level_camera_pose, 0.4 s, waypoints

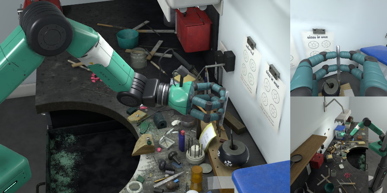R 182 690 913, 97 7 -23, -22 -8 -97, 3, tips 18 -10 129, 18 9 129, -18 9 130, -18 -10 130. Camera 933, -2 58 81, 100 4 0
R545672478597507477478492403003t500500500i500500500m500500500r500500500

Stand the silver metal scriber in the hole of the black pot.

R556681480594505466466502406000t500503499i500491493m500493497r500509495
